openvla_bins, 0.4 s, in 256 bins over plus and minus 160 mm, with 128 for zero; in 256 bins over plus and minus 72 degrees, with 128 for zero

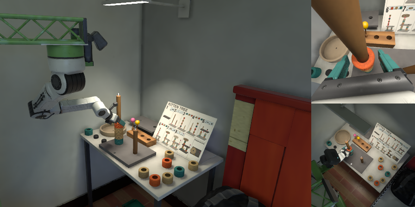R -258 131 1590, 38 42 82, 85 20 -49, 82. Base. Camera 1541, 4 -95 -31

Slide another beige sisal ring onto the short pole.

137 110 72 128 134 130 222 128 128 128
